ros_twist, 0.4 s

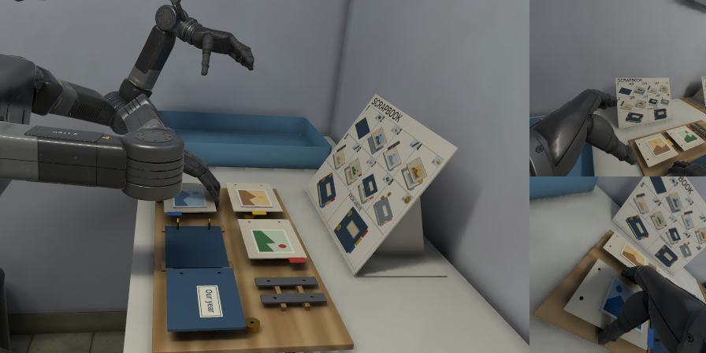R 455 49 26, 2 0 -100, 100 1 2, 96, tips 15 -16 121, 21 109 122, 4 101 125, -13 107 121, -28 107 100. L 548 283 292, 21 -73 -65, -96 -3 -28, 96, tips 15 12 123, 21 -106 124, 4 -106 125, -13 -107 122, -28 -104 102. Base. Camera 405 -1064 521, 18 92 -36, 98 -16 10

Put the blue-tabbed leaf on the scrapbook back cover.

right_twist: {linear: {x: 0.001, y: 0.000, z: 0.011}, angular: {x: 0.00, y: 0.00, z: 0.00}}
right_gripper: {position: 0.093}
right_thumb: {thumb_x: 0.002, thumb_y: -0.007, thumb_z: -0.001}
right_index: {index_x: 0.000, index_y: 0.004, index_z: 0.000}
right_middle: {middle_x: 0.000, middle_y: 0.003, middle_z: 0.000}
right_ring: {ring_x: 0.000, ring_y: 0.005, ring_z: 0.000}
right_little: {little_x: 0.000, little_y: 0.000, little_z: 0.000}
left_twist: {linear: {x: 0.000, y: 0.000, z: 0.000}, angular: {x: 0.00, y: 0.00, z: 0.00}}
left_gripper: {position: 0.096}
left_thumb: {thumb_x: 0.000, thumb_y: 0.000, thumb_z: 0.000}
left_index: {index_x: 0.000, index_y: 0.000, index_z: 0.000}
left_middle: {middle_x: 0.000, middle_y: 0.000, middle_z: 0.000}
left_ring: {ring_x: 0.000, ring_y: 0.000, ring_z: 0.000}
left_little: {little_x: 0.000, little_y: 0.000, little_z: 0.000}
cmd_vel: {linear: {x: 0.000, y: 0.000}, angular: {z: 0.000}}
